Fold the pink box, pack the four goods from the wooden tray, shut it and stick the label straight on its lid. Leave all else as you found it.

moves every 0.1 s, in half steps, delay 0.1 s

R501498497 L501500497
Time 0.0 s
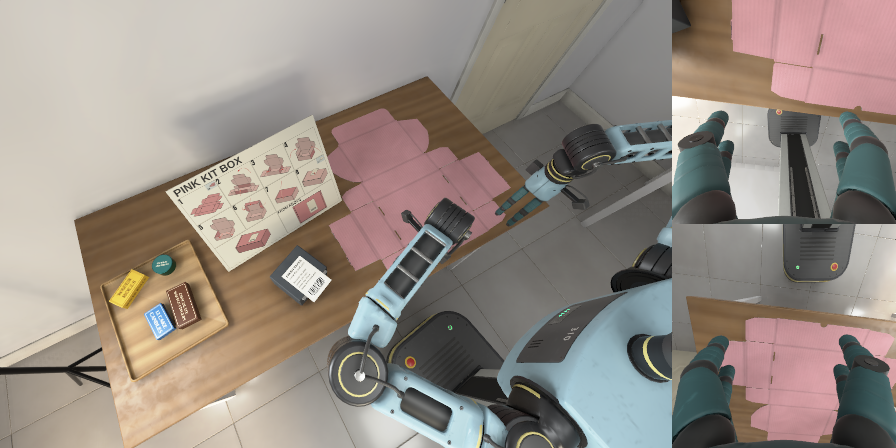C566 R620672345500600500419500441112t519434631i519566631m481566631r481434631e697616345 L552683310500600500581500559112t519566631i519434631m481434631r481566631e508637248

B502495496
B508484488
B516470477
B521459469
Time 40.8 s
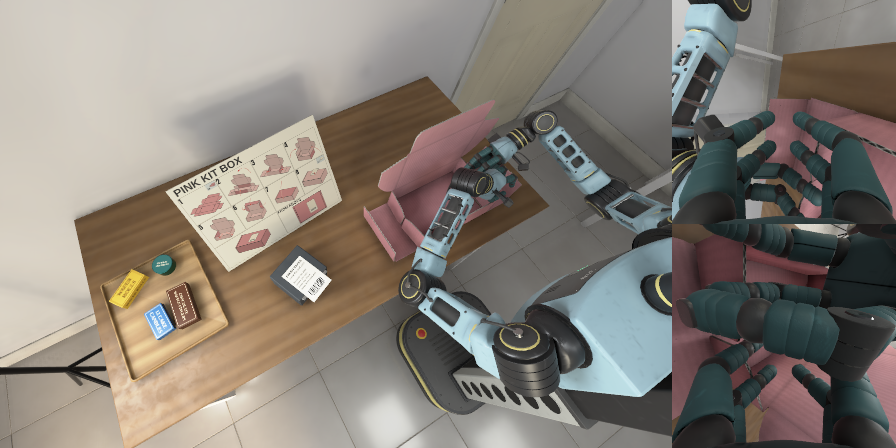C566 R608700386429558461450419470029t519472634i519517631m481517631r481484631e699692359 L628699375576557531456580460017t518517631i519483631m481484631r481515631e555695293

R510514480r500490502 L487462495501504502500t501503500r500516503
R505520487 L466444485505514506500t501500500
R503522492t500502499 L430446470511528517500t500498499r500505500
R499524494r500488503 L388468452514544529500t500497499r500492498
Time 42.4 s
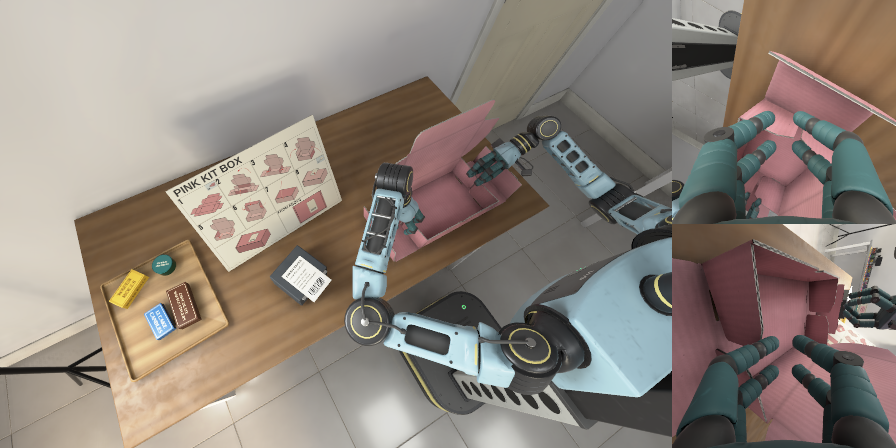C566 R609701383428558461450419471013t518487630i519517631m481517631r481486630e703693356 L545696339527596495425524561018t519517631i519483631m481484631r481517631e518663271

Rt502481504r500475504 L377540429516560541500
Rt502481504 L409554444513550536500
Rt502480504r500475504 L441552464509536527500
L471534481503522516500
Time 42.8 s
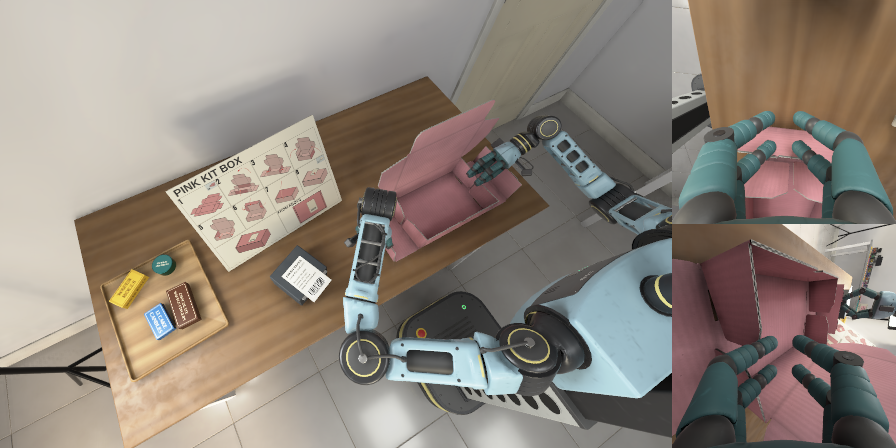C566 R609701383429558461450419470015t518486630i519517631m481517631r481484631e703693356 L525703328505600500446503584018t519517631i519483631m481484631r481517631e515659255

Rt502480504 L488516493
hold
Rt503480503r500476502
Rt503479503
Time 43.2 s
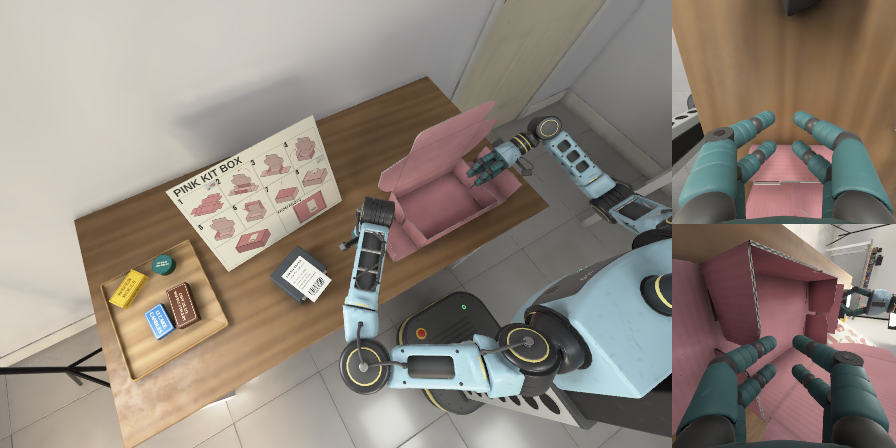C566 R609701383429558461450419471016t518485631i519517631m481517631r481483632e703693356 L522706326500600500451500587018t519517631i519483631m481484631r481517631e514659251

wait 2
Rt503479503r500477502 L504500503
L503500505
Rr500478502
Rt503478503
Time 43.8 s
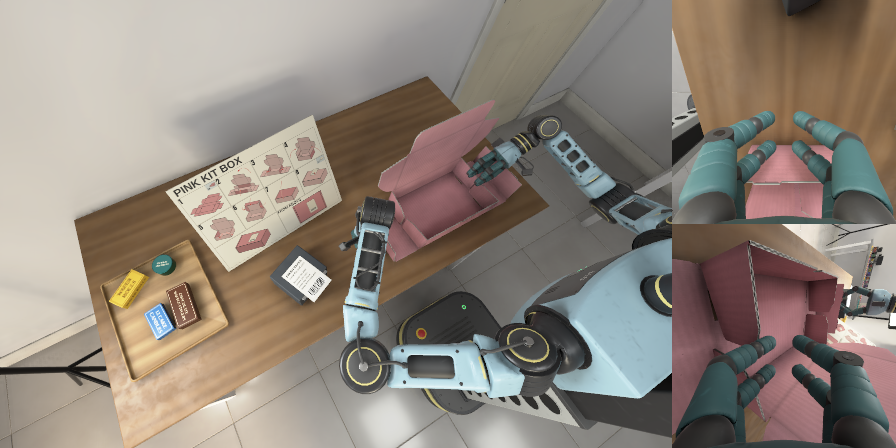C566 R609700383429558461450419471016t518484631i519517631m481517631r481482631e703693356 L522706326500600500451500587018t519517631i519483631m481484631r481517631e514659251

L504500503
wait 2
Rr500479503 Lt500517501i500513496m500514495r500509500
Lt500526503i500514495r500515502
Rt504477503 Lt500527502i500514494m500514494r500515502
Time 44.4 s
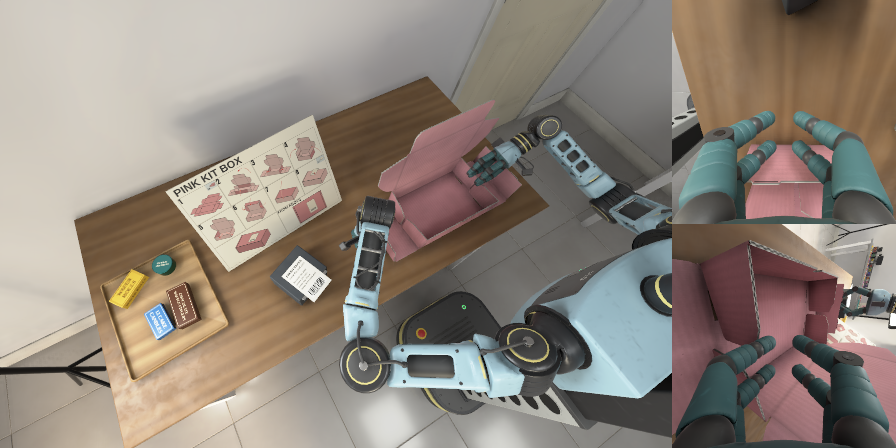C566 R609700383429558461450419471016t518484631i519517631m481517631r481482631e703693356 L523706327500600500451500587019t519520631i519484631m481485631r481518631e514659251

Lt500527499i500513494m500513494r500515502
Rr500480503 Lt500527495i500512493m500511493r500515500
Lt500527493i500510494m500509494r500515500
Lt500524491i500507494m500506494r500515499
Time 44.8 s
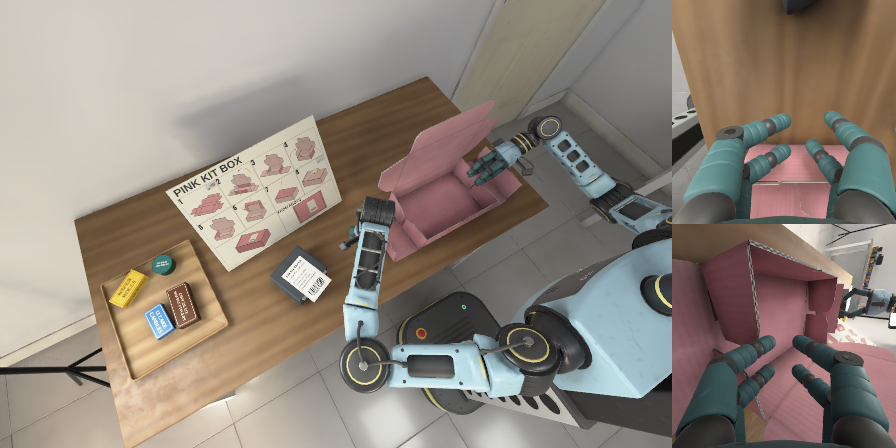C566 R609700383429558461450419471016t519484631i519517631m481517631r481482631e703693356 L523706327500600500451500587037t519554632i519501624m481502624r481536634e514659251

Rr500481503 Lt500519492i500505495m500505495r500515498
Rt503476502 Lt500514493i500504495m500504495r500515497
Rr500482503 Lt500511494r500515496
Lt500510494m500501498r500515496
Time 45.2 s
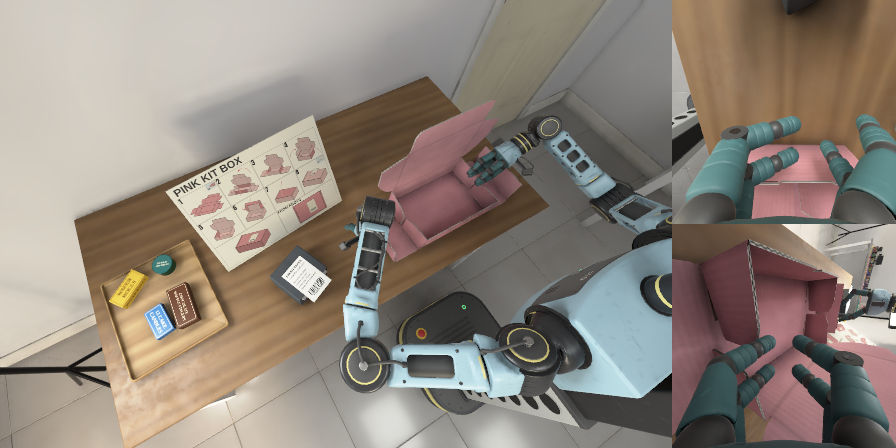C566 R609700383429558461449419471017t519484631i519517631m481517631r481482631e703693356 L523706327500600500451500587056t519581622i519509618m481509617r481553632e514659251

Lt500508494r500515495
Lr500514494
Rr500482503 Lr500512495
Rt503477503 L504508503r500509496
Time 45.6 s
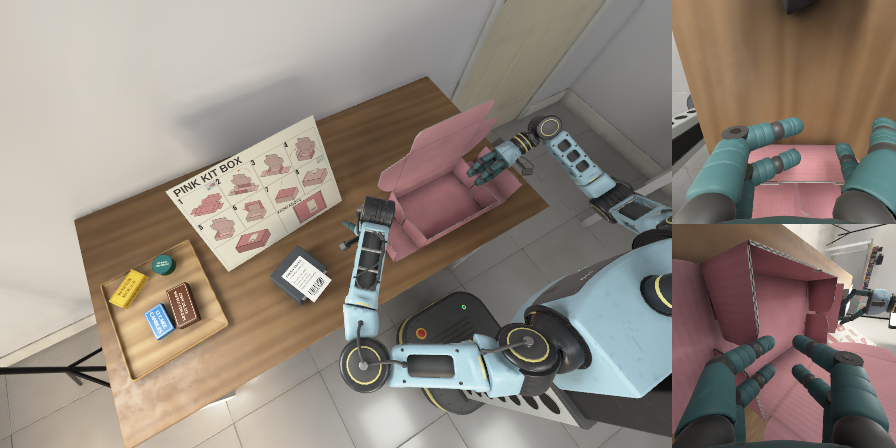C566 R609700383429558461449419471017t519483630i519517631m481517631r481482631e703693356 L523706327500600500451500587065t519591616i519510616m481510615r481569627e514659251

Rr500483502 L504526505499500503500
L508548507497500504500r500505498
L513564509496500506500r500505498
L522572514496500506500r500505498
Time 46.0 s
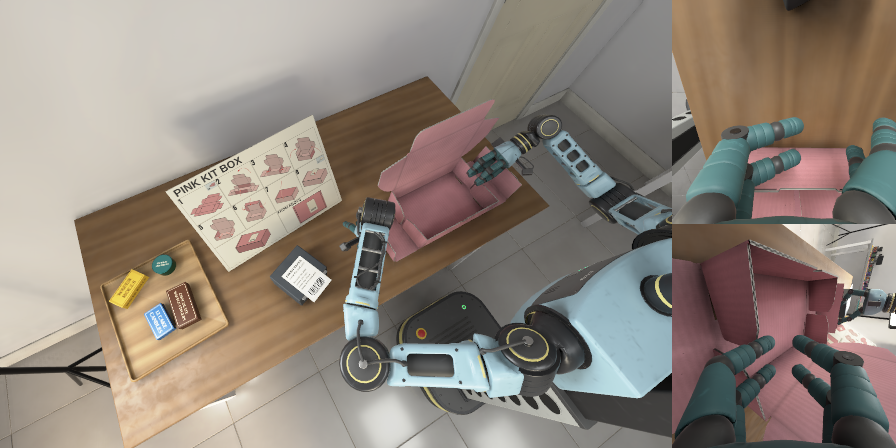C566 R609700383429558461449419471017t519483630i519517631m481517631r481483631e703693356 L523710327499600500451500587065t519591616i519510616m481510615r481578623e515660252

Rt503477504 L531572518496500506500r500505498
Rr500482503 L537562522496500506500r500505497
L537548522r500505497
L536532520r500505496
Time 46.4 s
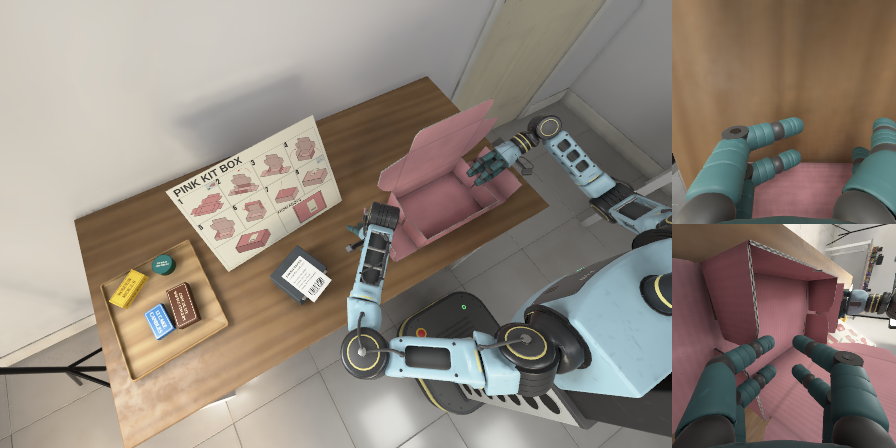C566 R609700383429558461449419471018t519483631i519517631m481517631r481483631e703693356 L527721329496600497451500587064t519591616i519510616m481510615r481584621e516665256

Rt503477503 L533518517499500503500r500505497
L528508516r500504497
L519502511r500503498
L512496507500500500500m500500501r500504497
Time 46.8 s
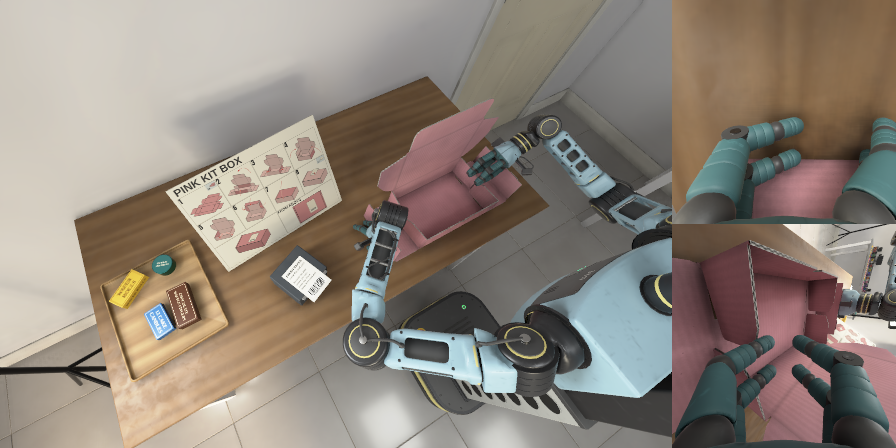C566 R609700383429558461450419471018t518483631i519517631m481517631r481483631e703693356 L532725332494600497451500587064t519591616i519510616m481510615r481590617e517668260

L510488506501500497500
L510476506504500494500m500499503r500504496
L513468509506500490500r500503497
Rt503478503 L519458511508502485500
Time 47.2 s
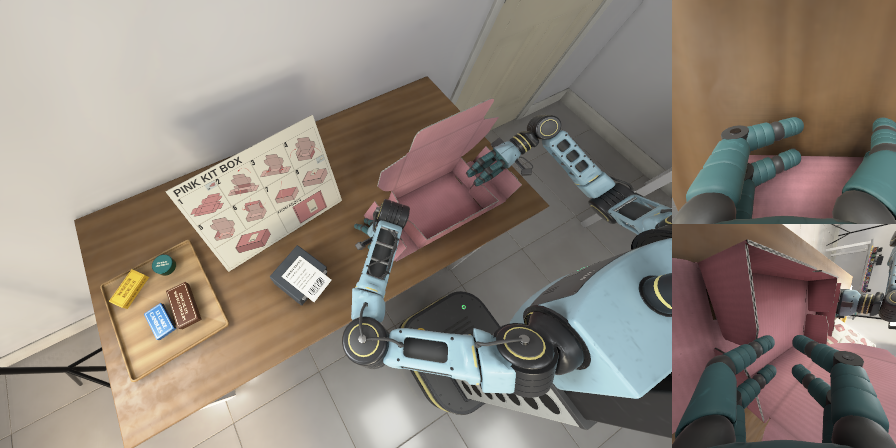C566 R609700383429558461450419471018t518483631i519517631m481517631r481483631e702693356 L533724332495600497450500587064t519591616i519510616m481510616r481593614e517668260

L524450513513502480500m500499500r500499500
L531444518516502474500m500500498r500499501
Rt502480502r500481503 L541442525519502466500m500501497r500498502
Rt502480502 L551444531522502458500m500501497r500498502
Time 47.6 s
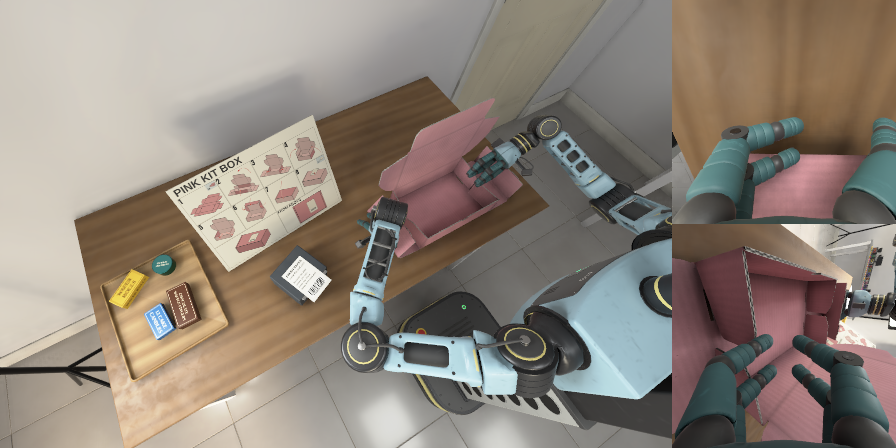C566 R609700383429558461450419471019t520482632i519517631m481517631r481484631e703693356 L535717334505600503451500587064t519591616i519510616m481509617r481594613e516666258

Rt501481502 L557450535526500452500m500501498
Rr500480503 L560460537528500448500
L559470536530500448500m500499501
Rt502482502 L551480531528500448500m500499503
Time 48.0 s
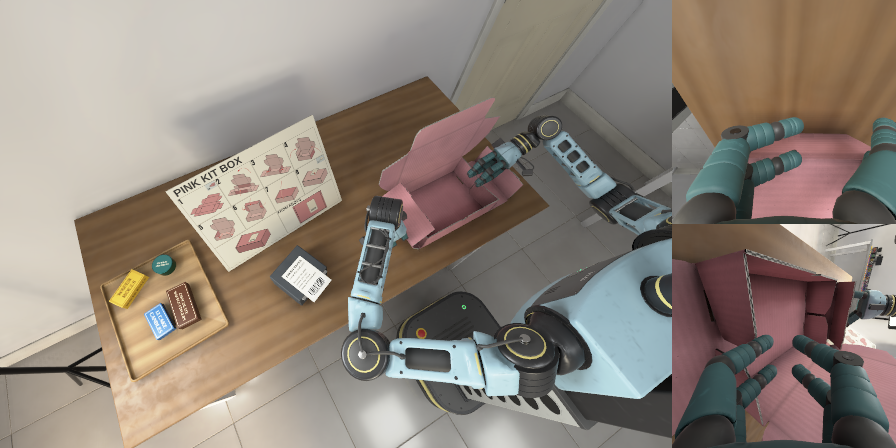C566 R609701383429558461450419471019t519481632i519517631m481517631r481484631e703693356 L544708339530594516451500587064t519591616i519510616m481511614r481592615e516665255

L535490523527500454500
Rt502483502 L511500508524500457500m500500503
Rr500479503 L482512491524500457500m500499503e502500450
Rt502484502 L456526477521500461500
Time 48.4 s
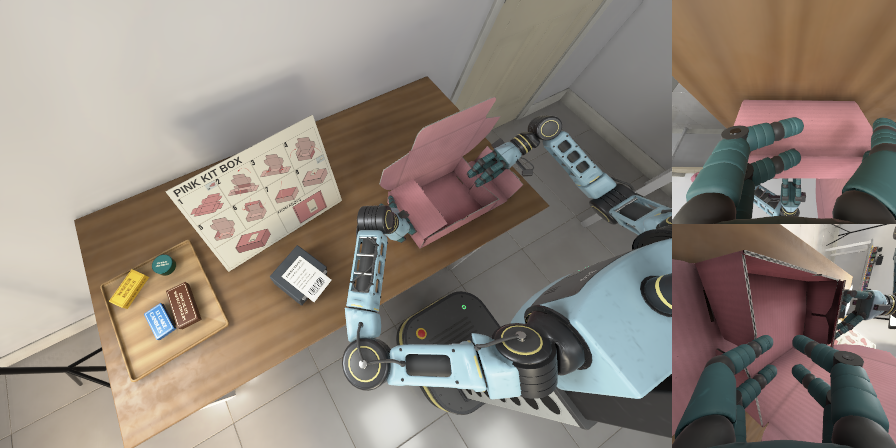C566 R609701383429558461450419471019t519481632i519517631m481517631r481484631e703693356 L551706343554579530452500587064t519591616i519510616m481510616r481592615e517668251

L441540471519498466500
Rt502484502 L441540471516498474500m500497501
Rr500478503 L450528475510498484500m500497500e509512473
Rt502485502 L471508485505500491500m500497499e507512488
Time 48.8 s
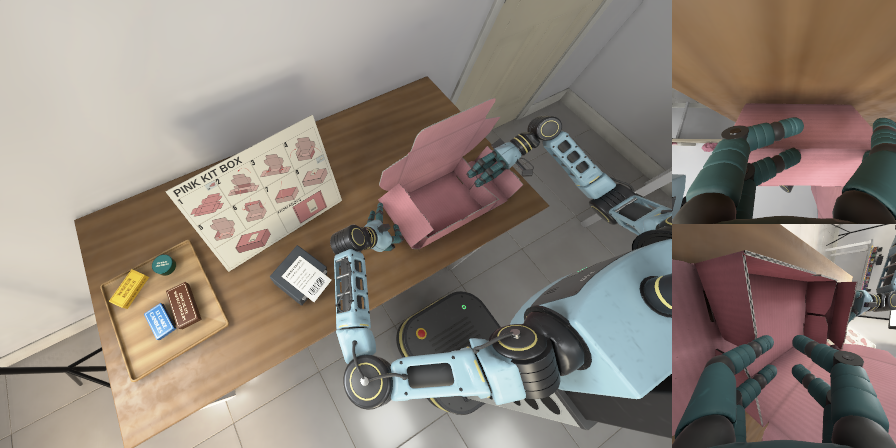C566 R609701383429558461450419471019t518482631i519517631m481517631r481484631e703693356 L543710338568562538451500587064t519591616i519510616m481510617r481592615e518668243

L498484501m500500498
L513476509m500502499
L516480510
Rr500477503
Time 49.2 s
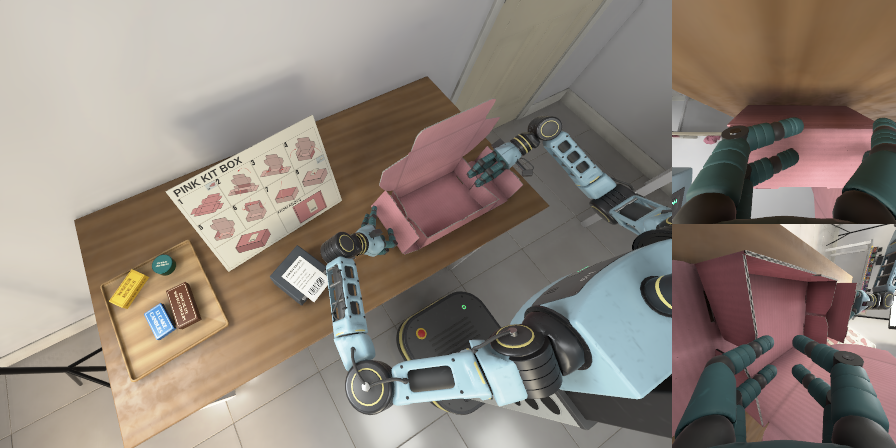C566 R609701383429558461450419471018t518482631i519517631m481517631r481484631e703693356 L541709337571559540451500587064t519591616i519510616m481508616r481592615e518669241

Rt502485503 L504498505
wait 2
Rt502486502
Rr500476503
L500502504
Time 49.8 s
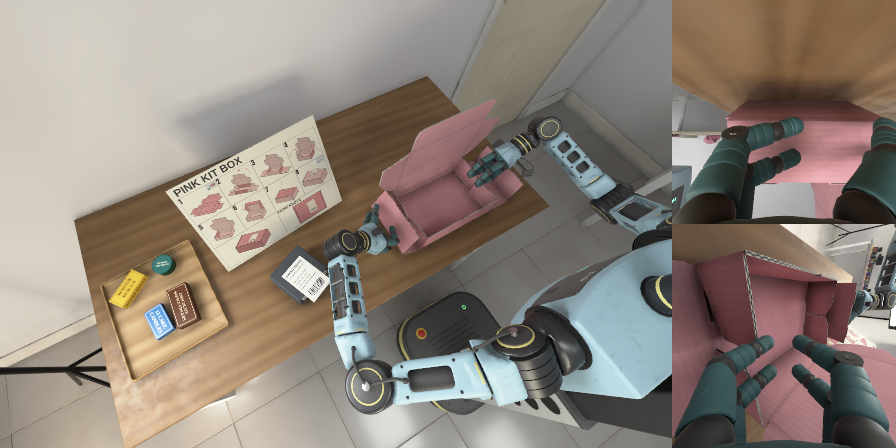C566 R609701383429558461449419471018t518482631i519517631m481517631r481484631e703693356 L542708337571559539451500587064t519591616i519510616m481510616r481592615e518669242

hold
hold
L503502505
hold
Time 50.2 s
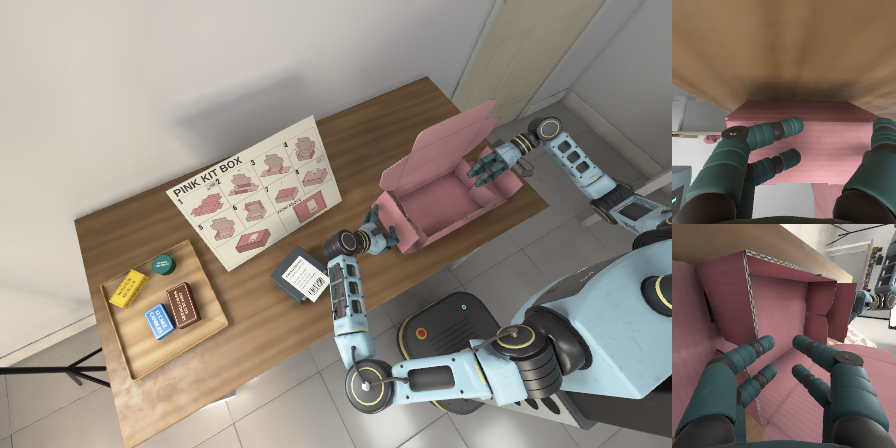C566 R609701382429558461449419471017t519483631i519517631m481517631r481484631e703693356 L542708337571559539451500587064t519591616i519510616m481510616r481592615e518669242

Rr500475503
hold
L502510504
Rt502486503 L502528504
L507536505
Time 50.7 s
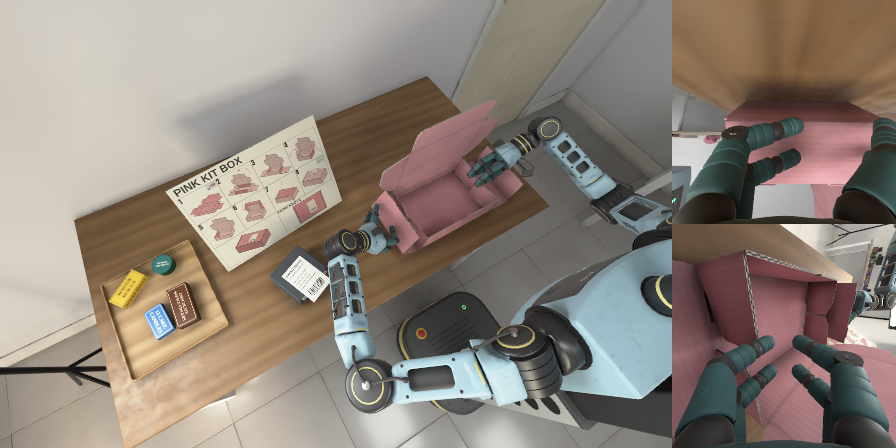C566 R609701382429558461449419471017t519483631i519517631m481517631r481484631e703693356 L542709338571559539451500587064t519591616i519510616m481510616r481592615e518669242

Rr500475503 L513530509
L522508514
Rr500475503 L529482519m500499501
L533466522m500498502
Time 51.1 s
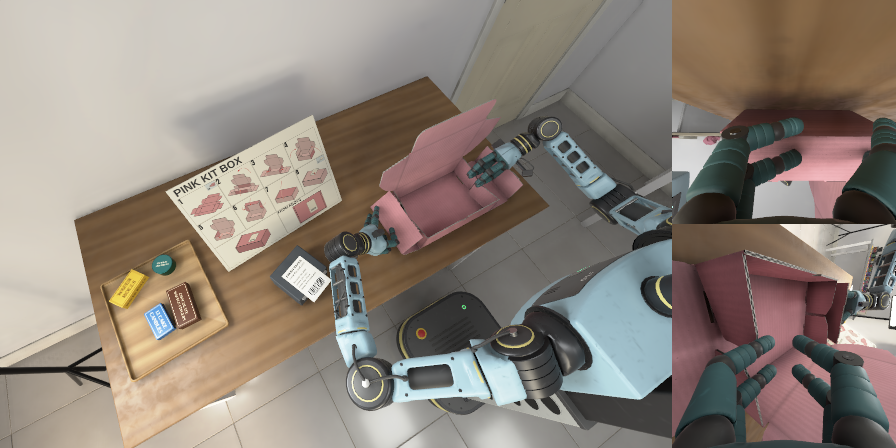C566 R609701382429558461449419471017t519483631i519517631m481517631r481483631e703693356 L543713338571559540451500587064t519591616i519510616m481511615r481592615e519671243

L534460524m500496504
L535464523495500507500m500496504
L538470524486500522500m500496504
L542476526478500537500m500497502
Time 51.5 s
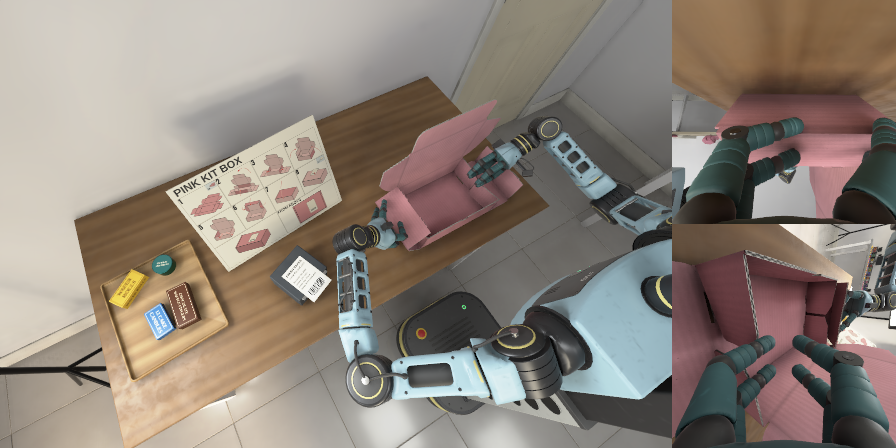C566 R609701382429558461449419471017t519484631i519517631m481517631r481483631e703693356 L548707341570560539451500587064t519591616i519510616m481509617r481592615e519671245

L545480529473500549500m500499500
L546486531469500555500i500499500m500501498
Rt502485503 L546492531468500558500i500499501m500502498
L540498527470500557500i500498502
